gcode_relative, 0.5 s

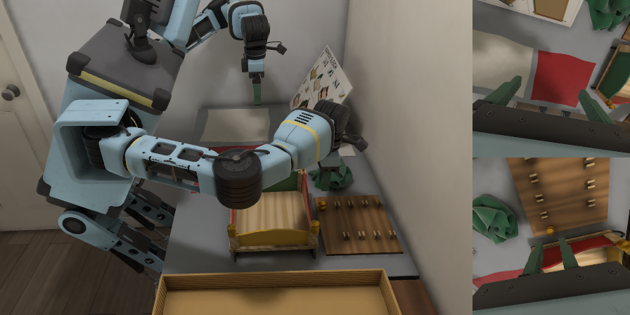R 604 -184 874, -1 -1 -100, -3 -100 1, 31. L 437 130 1010, -1 1 -100, -1 -100 -1, 110. Base. Camera 408 -961 1527, -4 81 -58, 100 0 -7

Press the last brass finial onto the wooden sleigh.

T1 G91 G1 X0.3 Y1.4 Z-37.0 A0.0 B0.1 C0.8 S30.9
